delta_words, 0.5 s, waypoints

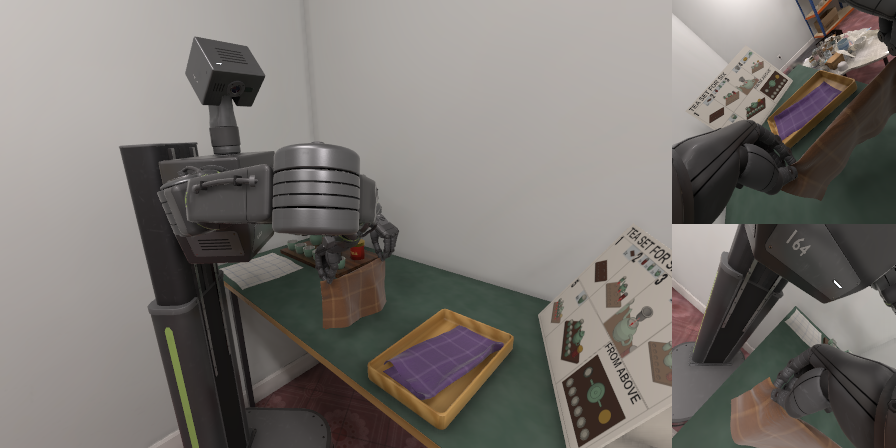R -36 319 669, 0 100 0, -65 0 76, 0, tips 16 36 102, 19 46 104, 5 34 103, -9 36 47, -18 35 43. L 110 322 797, -1 100 0, -65 -1 76, 0, tips 15 -34 103, 20 -45 104, 5 -37 105, -8 -36 47, -18 -35 43. Base. Camera 483, -2 27 96, 100 6 0

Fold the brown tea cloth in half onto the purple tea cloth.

R right 1 up 8 tipaway 0t500522488i498489495m498490493r500500500l500499500 L right 2 up 7 near 1t502475487i498509496m498512492r500501500l500500500 B500500500
